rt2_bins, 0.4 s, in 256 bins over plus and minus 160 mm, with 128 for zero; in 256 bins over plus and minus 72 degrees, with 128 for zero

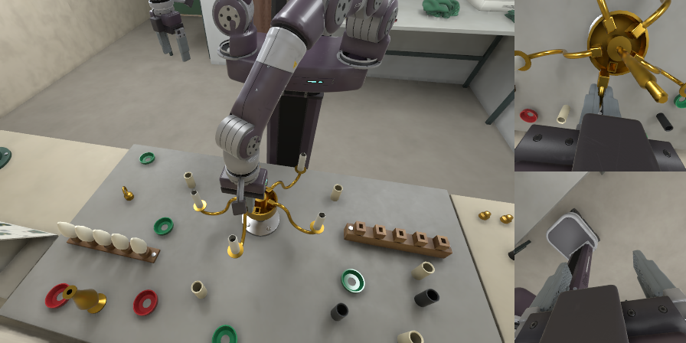R 69 -407 325, 0 1 -100, -46 -89 -1, 94. L 522 -55 171, -1 1 -100, 1 100 1, 9. Base. Camera 825 47 670, -63 -15 -76, -21 98 -3

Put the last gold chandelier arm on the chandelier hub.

0 128 128 128 128 128 128 0 126 141 112 128 128 127 255 128 128 128
